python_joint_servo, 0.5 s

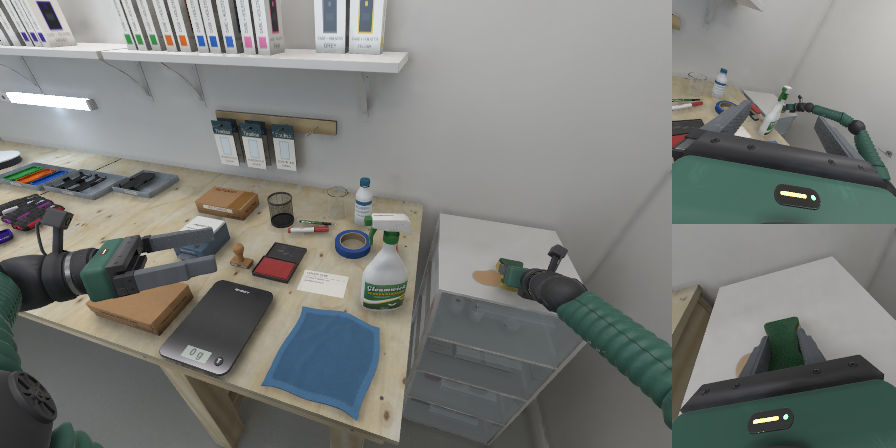R joints 31 59 56 70 94 -24 46, 818 -197 915, 82 8 -56, 9 -100 0, 45. L joints 102 5 28 109 73 112 78, 346 363 1186, 73 -68 -7, -65 -72 25, 110. Torso joints 485. Base. Head 23 36. Camera 113 35 1487, 74 32 -59, 40 -92 0
right.servo_j([0.542, 1.033, 0.981, 1.226, 1.638, -0.425, 0.803])
right.gripper.move(0.045)
left.servo_j([1.773, 0.079, 0.494, 1.897, 1.278, 1.953, 1.364])
left.gripper.move(0.110)
torso.move(0.485)
base.move(0.000, 0.000, 0.000)
head.move(0.408, 0.634)

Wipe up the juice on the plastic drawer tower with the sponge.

right.servo_j([0.535, 1.041, 0.972, 1.220, 1.625, -0.418, 0.816])
right.gripper.move(0.043)
